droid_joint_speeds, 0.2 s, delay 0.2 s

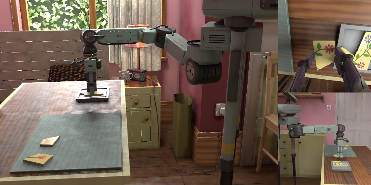R joints 55 103 -87 96 -74 91 13, 740 -46 835, -3 4 -100, 48 -87 -5, 52. Torso joints 559. Base. Camera 37 1240 1279, 33 -90 -30, -94 -34 -1

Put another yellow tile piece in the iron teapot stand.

[-0.16, -0.07, -0.09, -0.93, -0.07, 0.10, -0.62, 0.61, 0.000, 0.000, 0.000, 0.00]
